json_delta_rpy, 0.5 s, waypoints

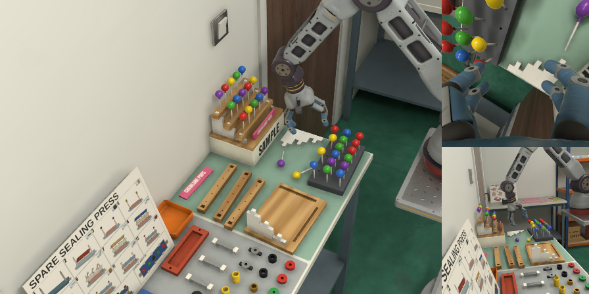R 711 3 104, -28 -12 -95, 85 44 -30, 88, tips 19 -53 147, 18 52 147, -18 52 147, -18 -52 147. Base. Camera 158 1352 1350, 41 -61 -68, -86 -51 -7

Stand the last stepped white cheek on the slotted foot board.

{"arm": {"position": {"x": 47.9, "y": -12.4, "z": -5.0}, "rotation": {"roll": 8.4, "pitch": -10.5, "yaw": 33.1}, "grip": 0.71, "thumb": {"thumb_x": 0.0, "thumb_y": -0.3, "thumb_z": 0.0}, "index": {"index_x": 0.0, "index_y": 0.6, "index_z": -0.1}, "middle": {"middle_x": 0.0, "middle_y": 0.6, "middle_z": -0.1}, "ring": {"ring_x": 0.0, "ring_y": -0.6, "ring_z": -0.1}}, "base": {"forward": 0.3, "left": -0.1, "turn_left": 0.0}}
